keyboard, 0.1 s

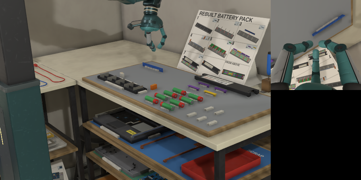R 59 449 1933, 11 96 27, 42 -29 86, 18, tips 0 -17 152, 15 8 153, -15 9 153. Base. Camera 594, -2 32 95, 100 6 0

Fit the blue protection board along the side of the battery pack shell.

> a1 r2 w4 i1 q9 l1
